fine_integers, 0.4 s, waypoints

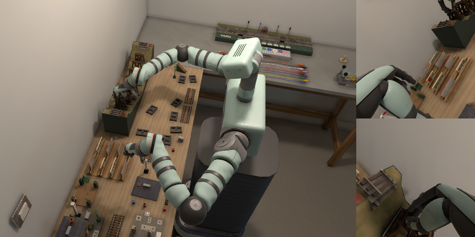R 596 -101 166, 0 0 -100, 100 0 0, 8, tips 11 30 103, 18 51 105, 4 50 105. L 427 261 233, 1 0 -100, -97 26 0, 50, tips 13 4 104, 13 -82 105, 5 -36 62. Base. Camera 189 984 1394, 6 -64 -76, -98 -17 7
59582,-10137,16553,22202,22172,26,775,1143,3034,10339,1814,5089,10540,365,5050,10492,42706,26115,23325,-19098,24889,-45,4994,1262,356,10446,1309,-8155,10549,549,-3640,6217,0,0,0

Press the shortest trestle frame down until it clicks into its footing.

59823,-10304,15902,22263,22250,107,1228,1394,2589,10506,1771,5068,10500,367,5069,10501,42995,26069,23216,-19154,24964,29,5128,1269,416,10435,1304,-8159,10547,551,-3640,6227,-10,-58,2
